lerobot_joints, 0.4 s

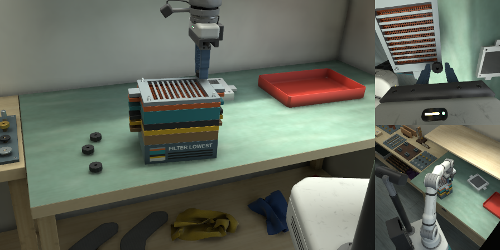R joints -48 24 97 0 59 125, 415 395 976, 0 0 -100, 98 22 0, 36. Torso joints 435. Camera -539 426 1302, 90 0 -45, 1 -100 3
{"j1.pos": -48.0, "j2.pos": 23.6, "j3.pos": 97.3, "j4.pos": 0.2, "j5.pos": 59.2, "j6.pos": 125.2, "grip.pos": 33, "t1.pos": 434.6}

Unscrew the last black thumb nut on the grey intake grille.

{"j1.pos": -48.0, "j2.pos": 23.4, "j3.pos": 97.5, "j4.pos": 0.3, "j5.pos": 59.0, "j6.pos": 167.1, "grip.pos": 33, "t1.pos": 434.7}
